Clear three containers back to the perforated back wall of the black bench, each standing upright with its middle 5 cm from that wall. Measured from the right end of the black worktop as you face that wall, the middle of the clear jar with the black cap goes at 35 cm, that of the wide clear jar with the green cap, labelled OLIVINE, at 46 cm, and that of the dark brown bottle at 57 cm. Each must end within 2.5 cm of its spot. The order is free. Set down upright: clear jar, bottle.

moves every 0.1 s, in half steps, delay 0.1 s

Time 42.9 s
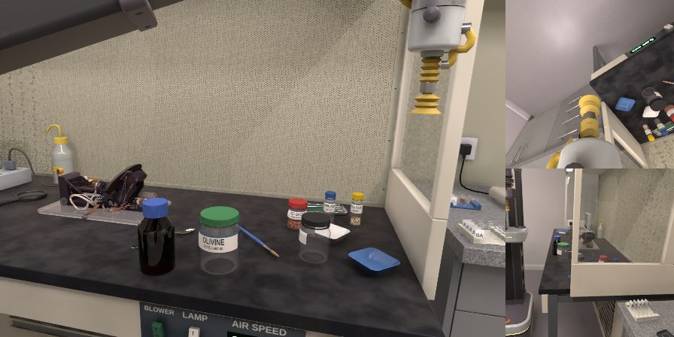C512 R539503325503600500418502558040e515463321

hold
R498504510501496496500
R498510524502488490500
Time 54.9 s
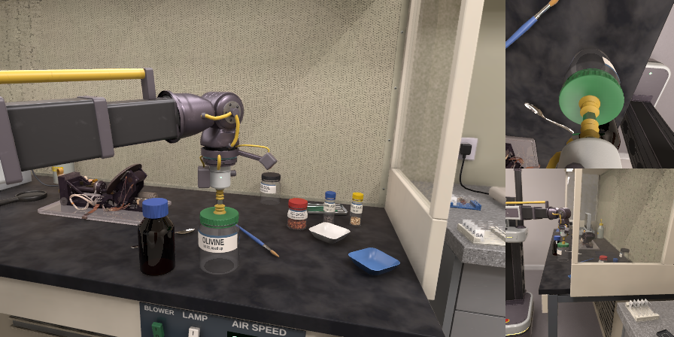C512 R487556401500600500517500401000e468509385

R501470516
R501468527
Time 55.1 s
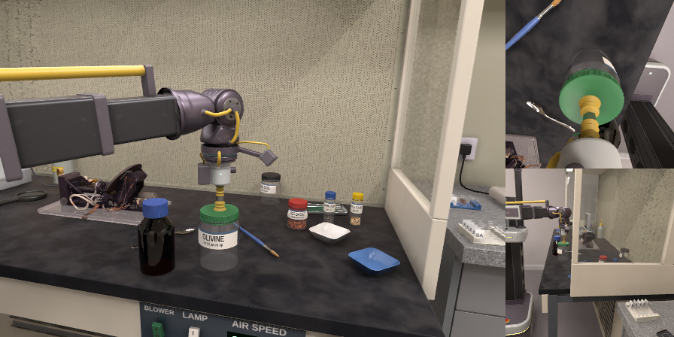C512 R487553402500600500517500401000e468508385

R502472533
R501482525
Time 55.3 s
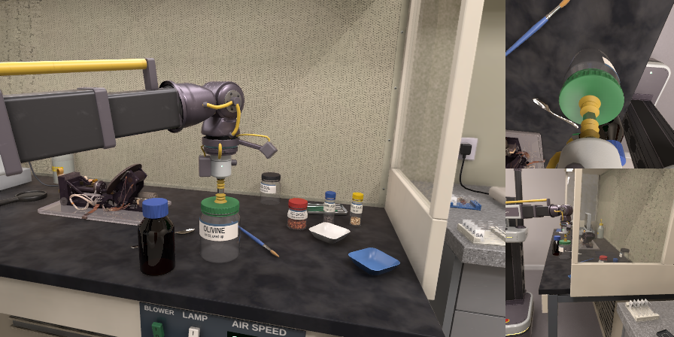C512 R487551405500600500517500401000e468506387

hold
hold
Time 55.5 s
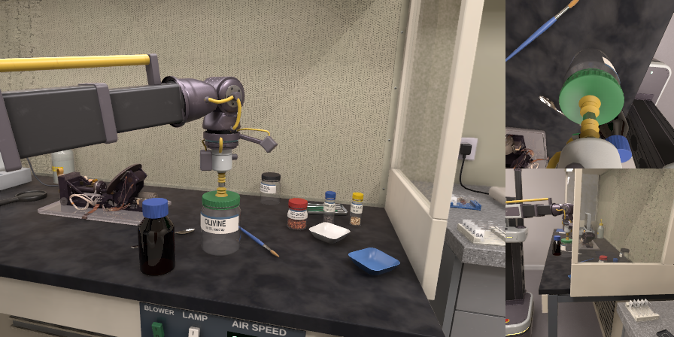C512 R487549407500600500517500401000e469504390

hold
R501492518
R501486541
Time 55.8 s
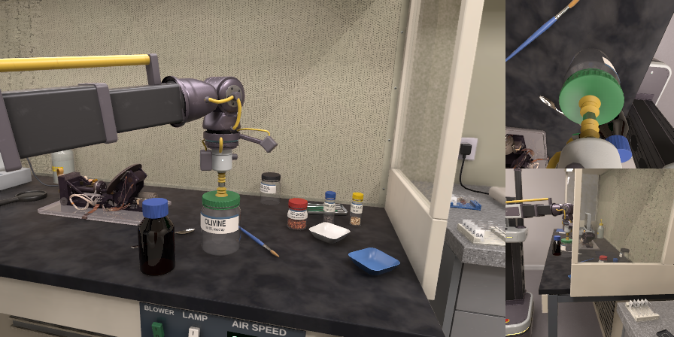C512 R487549407500600500517500401000e469504390

R503482572
R503486592
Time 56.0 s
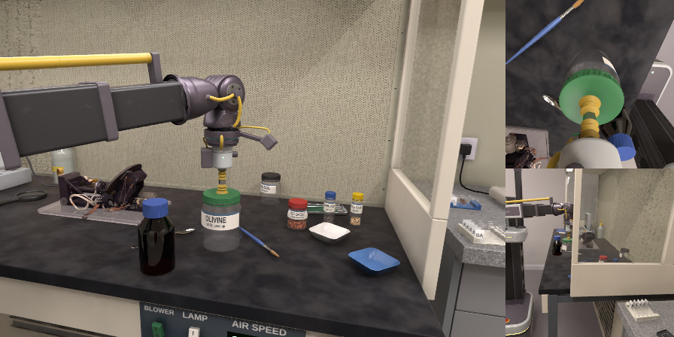C512 R487548410500600500517500401000e469502393

R504488607
R505492613
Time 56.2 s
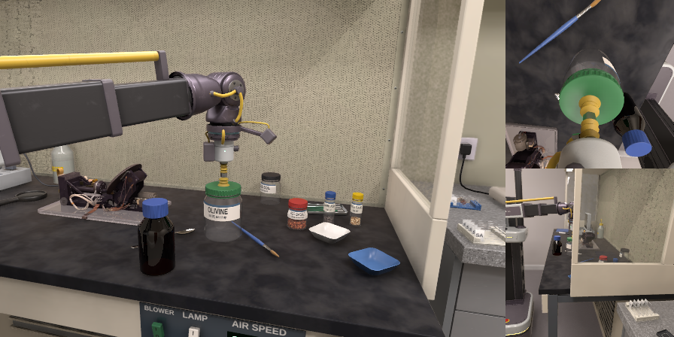C512 R487546419500600500517500401000e470501401

R505496617
R505498617
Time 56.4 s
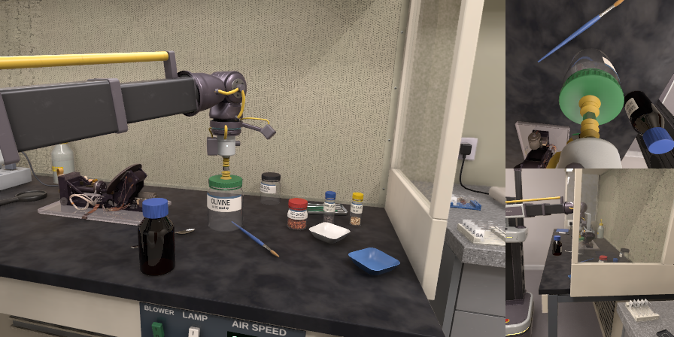C512 R488545430500600500517500401000e471500412

R505498617
R505498615
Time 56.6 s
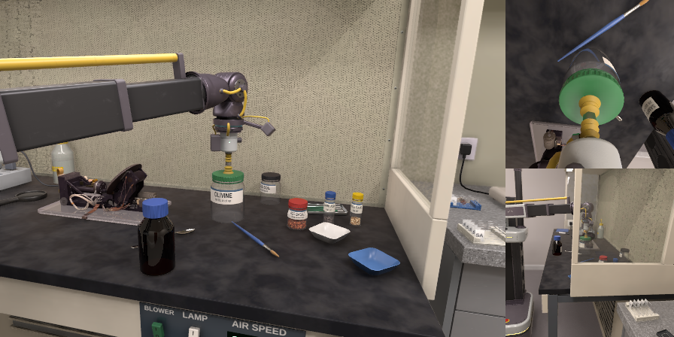C512 R488545441500600500517500401000e472500422

R505500615
R505500615
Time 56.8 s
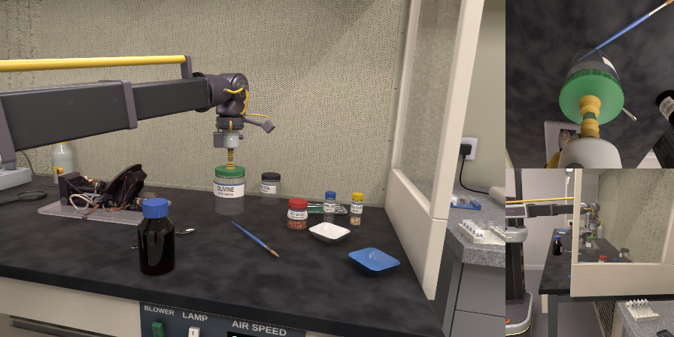C512 R488545453500600500517500401000e473500433

R505500617
R505500617
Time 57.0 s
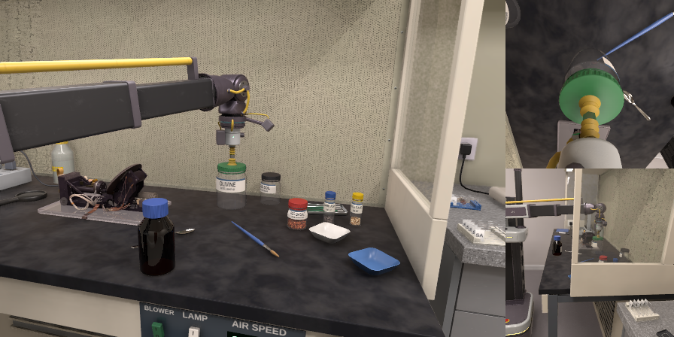C512 R489545464500600500517500401000e474500444

R505502615
R505506615
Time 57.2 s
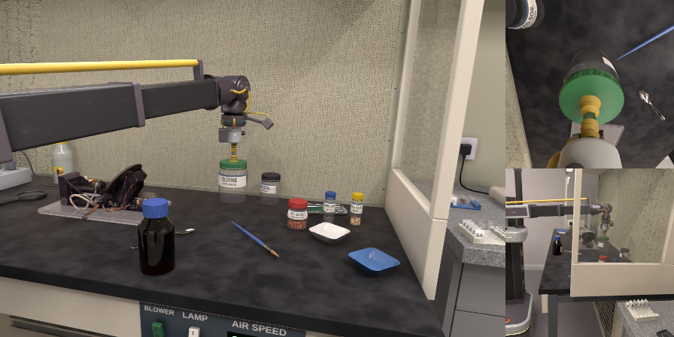C512 R489545476500600500517500401000e475500455

R503514613
R504524607
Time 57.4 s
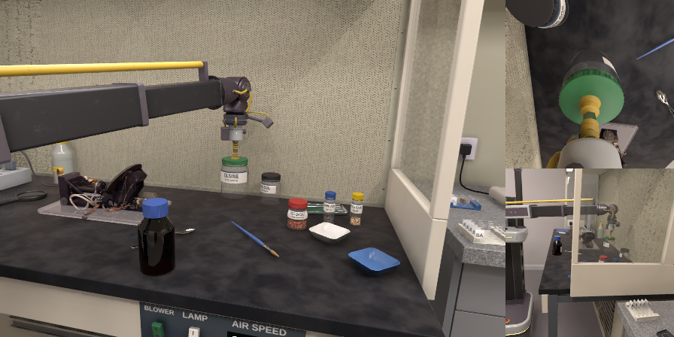C512 R490546487500600500517500401000e476500466

R505532584
R503536560
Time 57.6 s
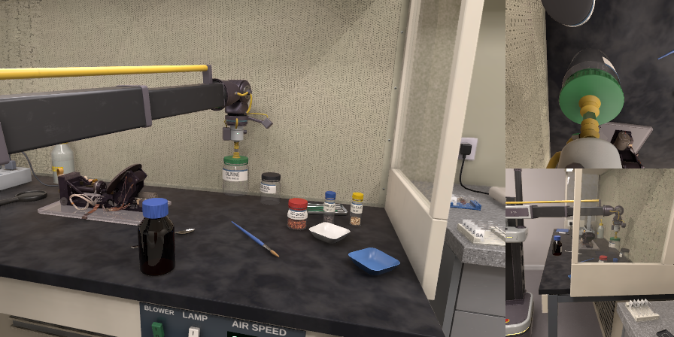C512 R490548498500600500517500401000e477502477

R500532533
R501526516
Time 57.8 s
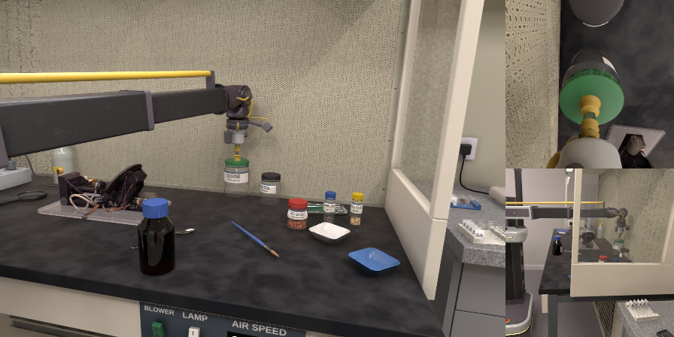C512 R490551504500600500517500401000e478505483

R499520506
R500516502500500500530
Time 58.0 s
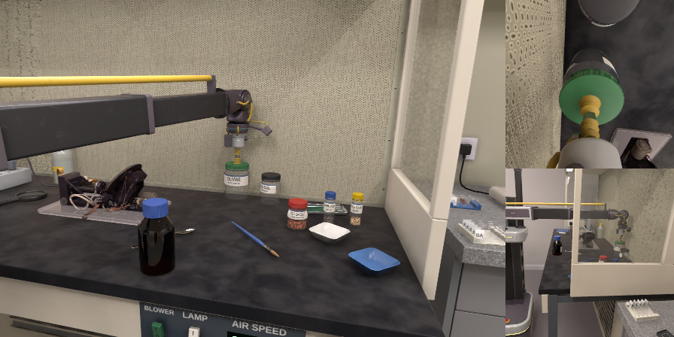C512 R491554506500600500517500401000e478507485

hold
hold
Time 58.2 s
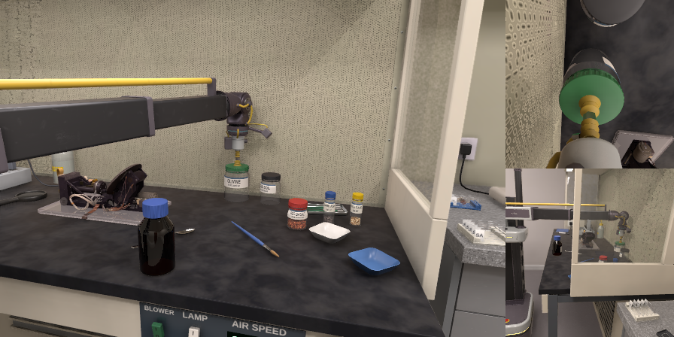C512 R490556507500600500517500401000e478509485

hold
hold
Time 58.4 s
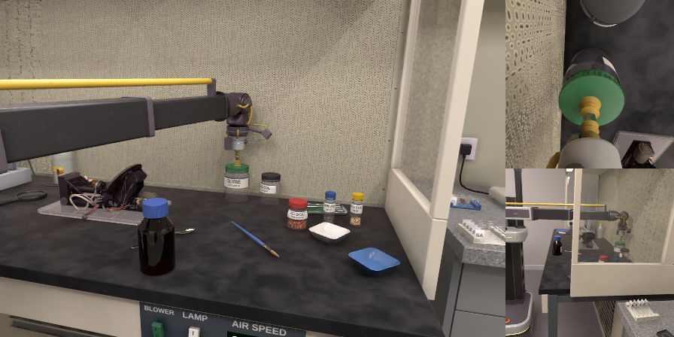C512 R491556507500600500517500401040e478509485

hold
hold
R500492498505500497500
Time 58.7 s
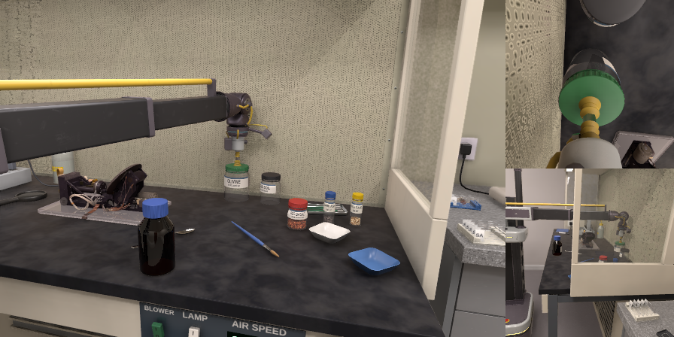C512 R490556507500600500517500401040e478509485

R499484496511500494500
R498472489523500486500
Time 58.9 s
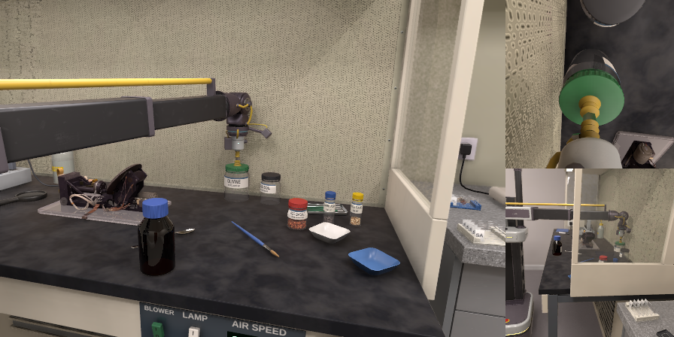C512 R491555507501600502517502401040e477509485

R494462479530500481500
R486452455535500478500
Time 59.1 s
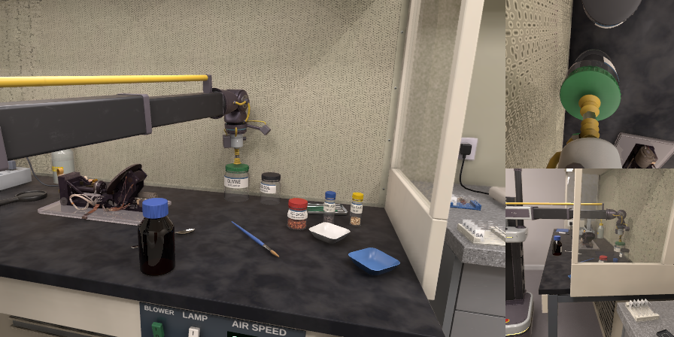C512 R490553506506599510517509402040e476507481

R477448429537500478500
R471452405537500476500
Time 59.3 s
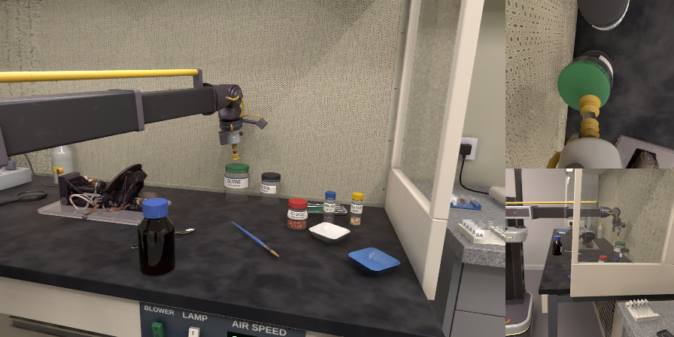C512 R489548501513597522518519404040e471504472

R466458390537500476500
R464468386535500476500
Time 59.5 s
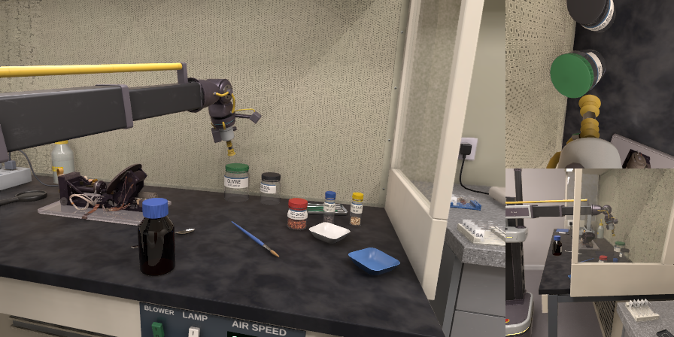C512 R486543491521592534520530407040e464501458

R465474384531500477500
R463478381524502480500
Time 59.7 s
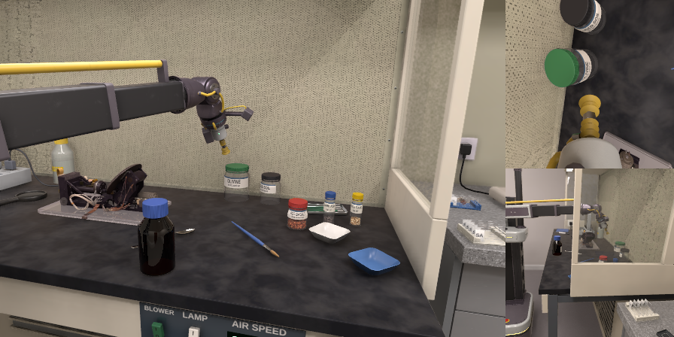C512 R482540480528585544523539411040e457501442

R465482384517502485500
R463484381510502490500
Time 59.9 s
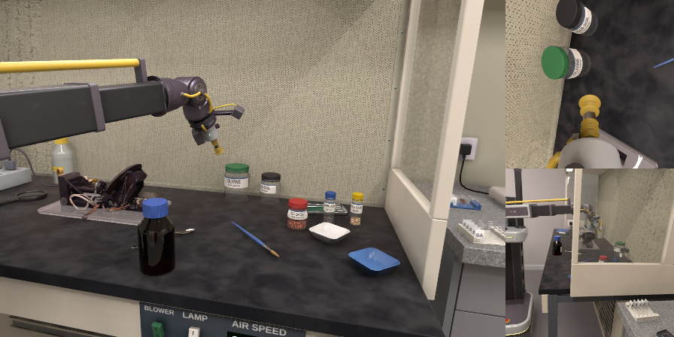C512 R479538468533580550525544414040e451502427

R463486381
R463488381498500498500
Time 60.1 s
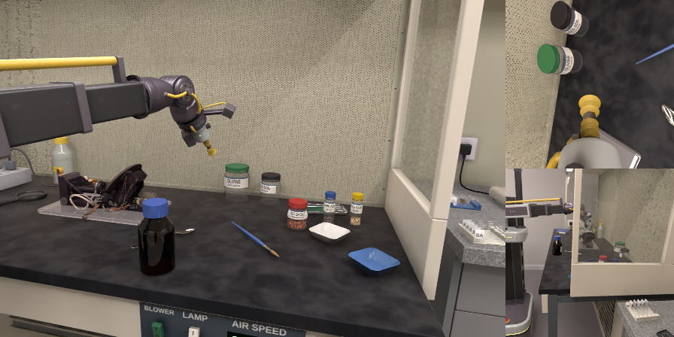C512 R475537457536577552526546415040e445503414

R463492381494500499500
R463494381489502502500
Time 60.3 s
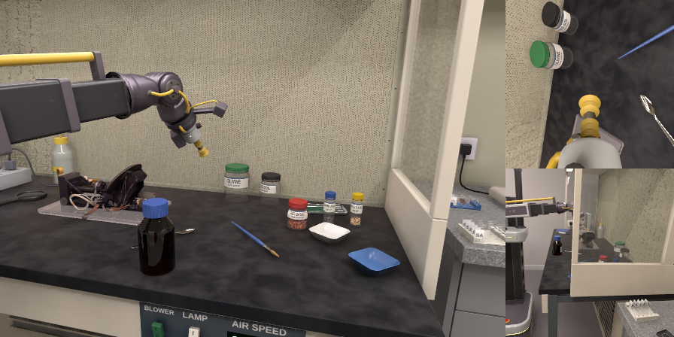C512 R472536445536577552526545415040e441502403

R463496381487502506500
R465500382480502510500
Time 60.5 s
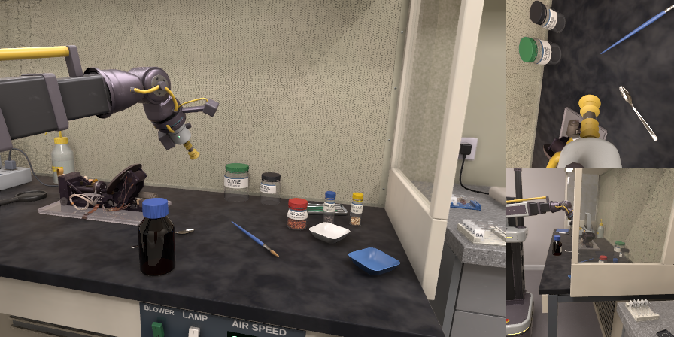C512 R468535433536580549525542413040e437501392

R465504382473502515500
R464510386468502520500
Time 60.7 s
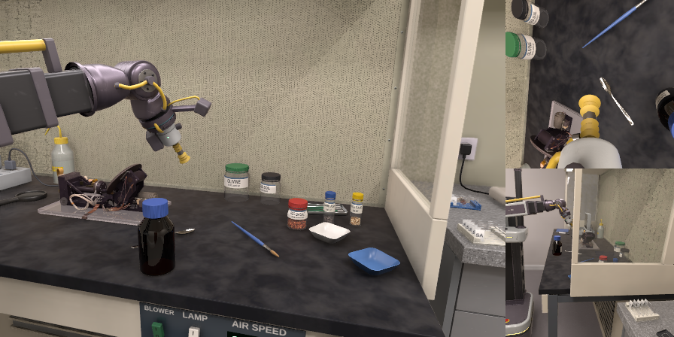C512 R465535422533584543523537410040e434500383

R467516392465500522500
R473518414469500523500
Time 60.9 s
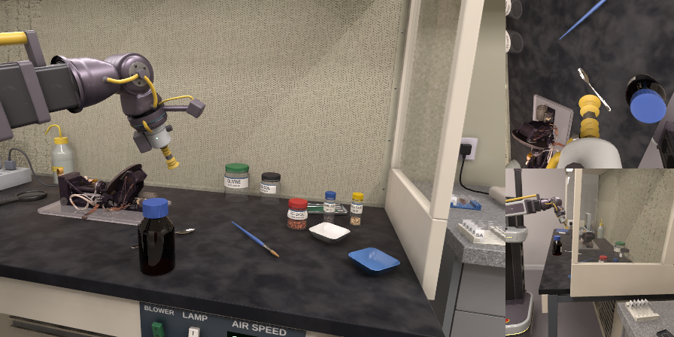C512 R461536411527590533521528406040e433498377

R479518437476500520500
R490512466486500512500
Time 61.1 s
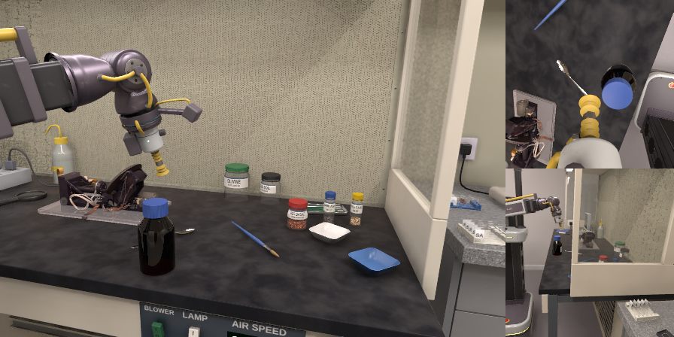C512 R459538402520595524519520404040e433497373

hold
R500500498
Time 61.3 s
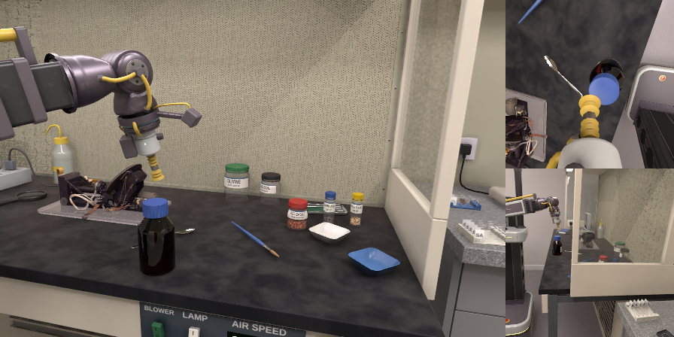C512 R458539399517596520519517403040e433498371

hold
hold
R497516495488500510500
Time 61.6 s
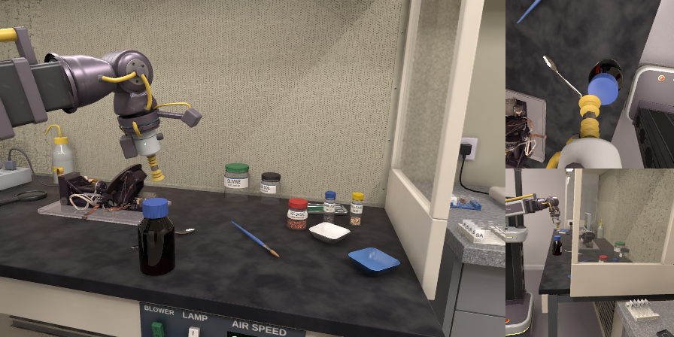C512 R458539399517596520519517403040e433498371

R496532489478500520460
R496542489471500525500
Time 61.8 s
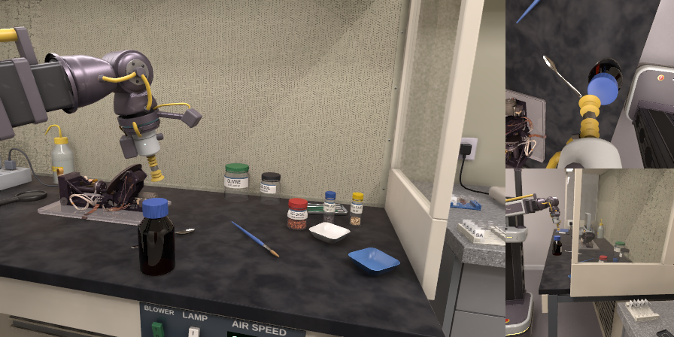C512 R458540399516597518518515403040e434498372

R498542491473500523500
R497536495481500517500
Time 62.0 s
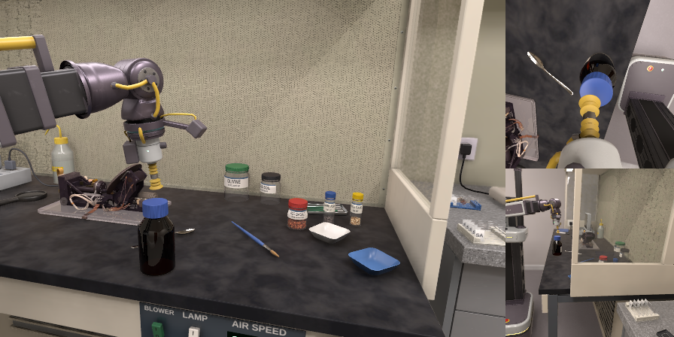C512 R457544398507599509517507402040e437500375

R500526498
R500518498
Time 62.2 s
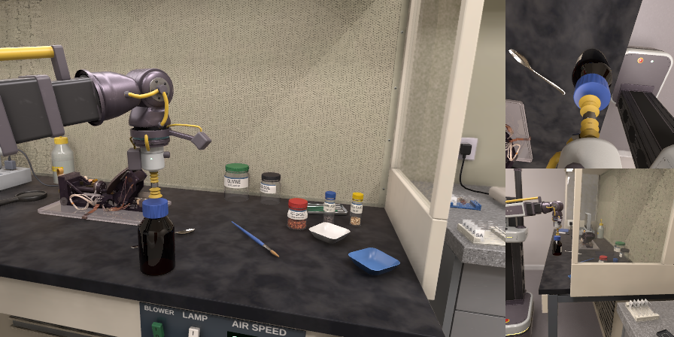C512 R457548398501600501517501401000e440503379

R500512498
R500510500
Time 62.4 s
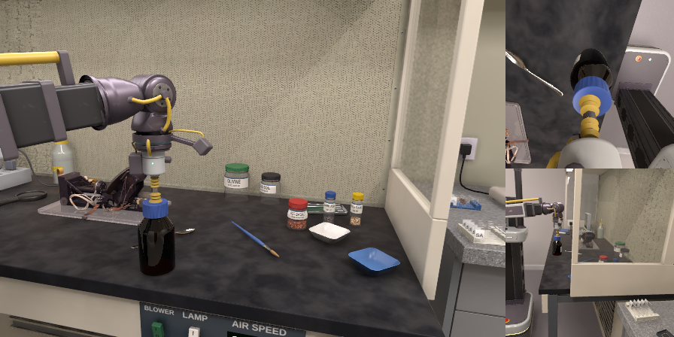C512 R457549397500600500517500401000e441504379

hold
R500502502
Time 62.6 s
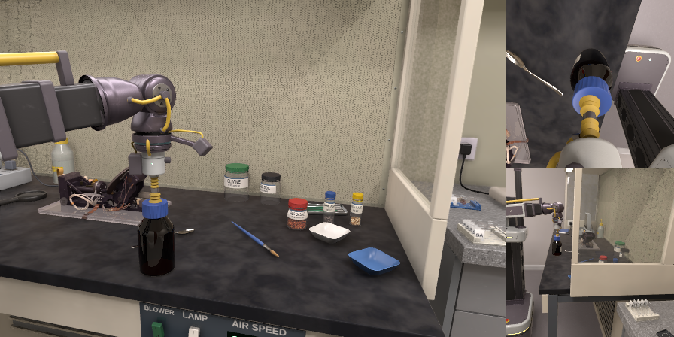C512 R457549397500600500517500401000e441505379

R501494504
R500482510
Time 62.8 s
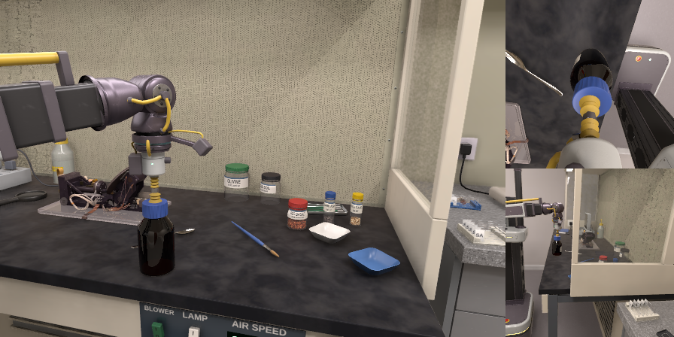C512 R457549397500600500517500401000e441505379

R501470516
R501466529
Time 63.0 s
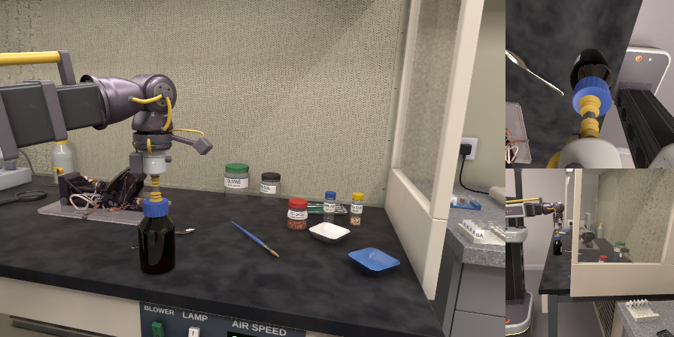C512 R457548398500600500517500401000e441504380

R504468535
R501480527
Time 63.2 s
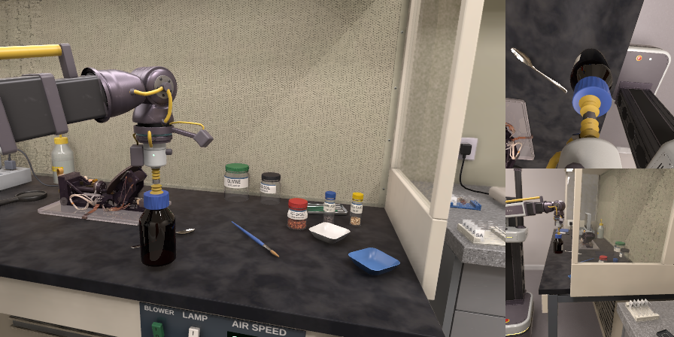C512 R457545400500600500517500401000e441501382

R500490510
R500498500
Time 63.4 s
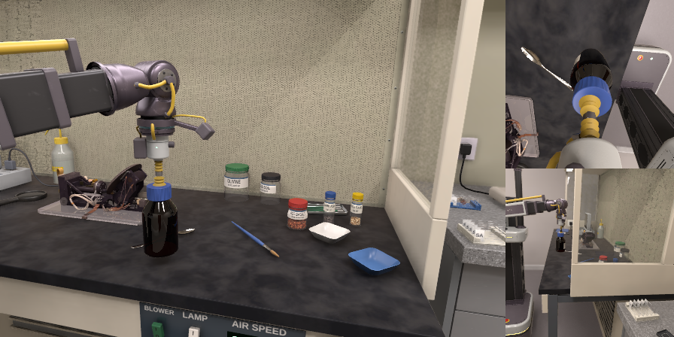C512 R457543404500600500517500401000e442499385

hold
hold
R500492520
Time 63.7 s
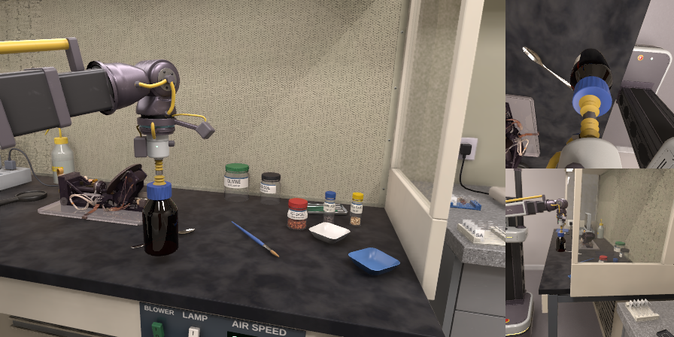C512 R457543404500600500517500401000e442499385

R502486545
R505482580
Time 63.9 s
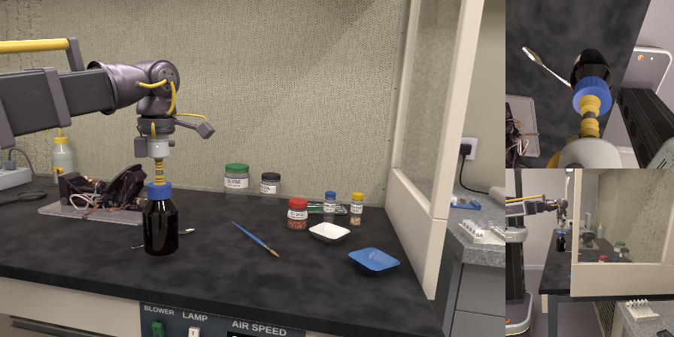C512 R457543405500600500517500401000e442499386

R508484601
R507486617
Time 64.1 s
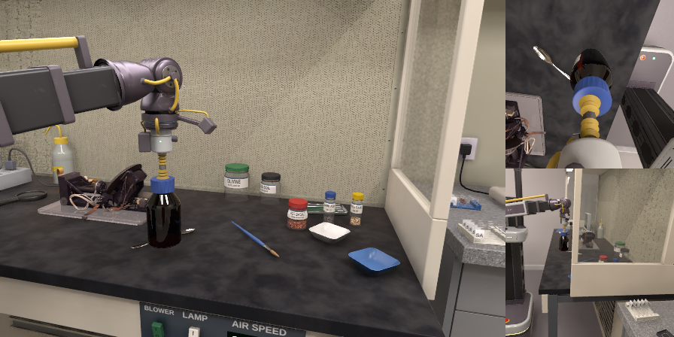C512 R458541412500600500517500401000e442497392

R505492623
R507494623
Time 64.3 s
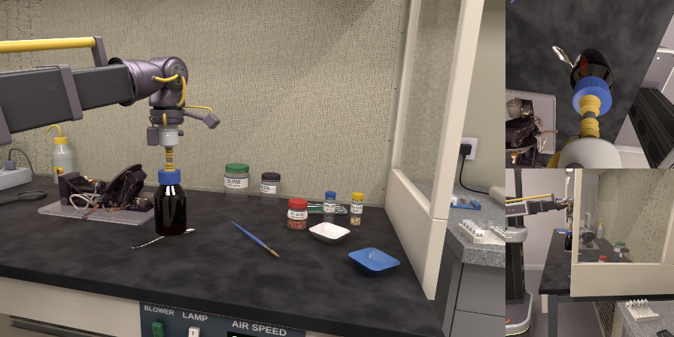C512 R458540423500600500517500401000e444496403

R507496623
R507496623
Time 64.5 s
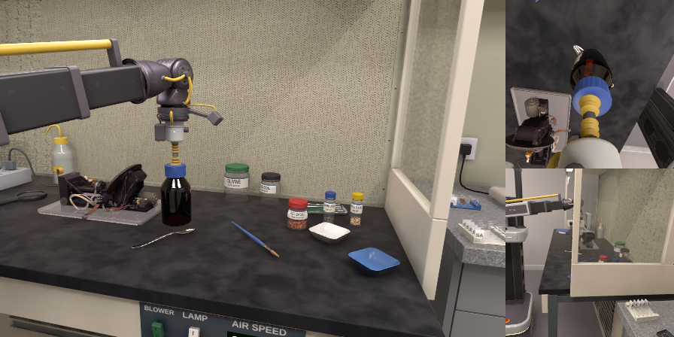C512 R459539435500600500517500401000e445495415

R507498623
R507498625
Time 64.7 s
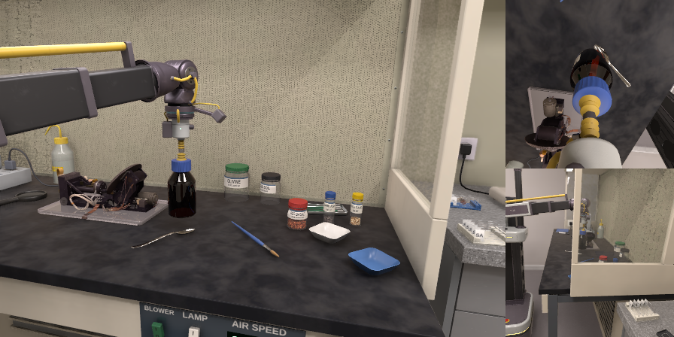C512 R460539447500600500517500401000e447495426

R507498623
R507498623
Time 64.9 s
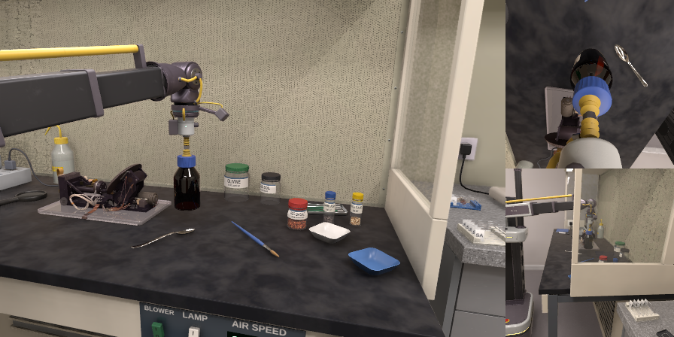C512 R461539459500600500517500401000e448494438

R508500622
R508502622
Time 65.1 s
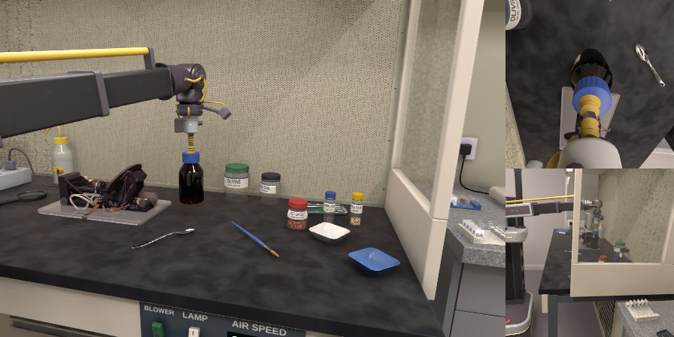C512 R461539472500600500517500401000e449494450

R507504623
R507510623
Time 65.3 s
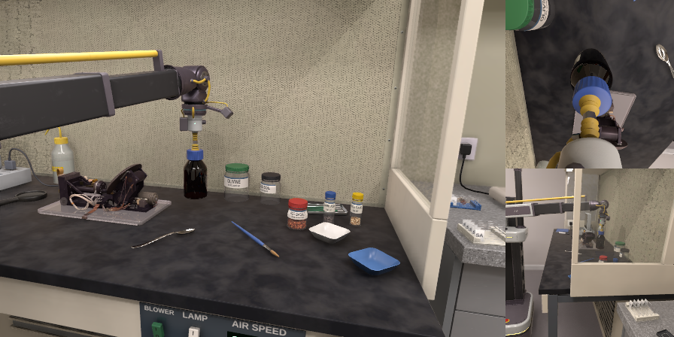C512 R462539484500600500517500401000e451494462

R507518617
R506528597
